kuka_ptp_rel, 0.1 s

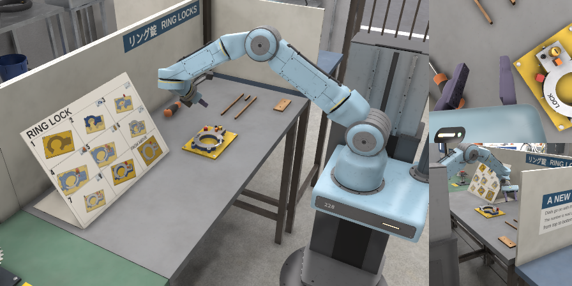R joints 89 53 16 72 -82 110 -70, 40 -575 946, -65 26 -72, 43 90 -6, 47. Torso joints 497. Camera 1214 113 1679, -73 -40 -55, -48 88 0

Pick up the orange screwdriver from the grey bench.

PTP_REL {A1 0.66, A2 -0.17, A3 1.12, A4 0.96, A5 -0.92, A6 -5.27, A7 -1.08}
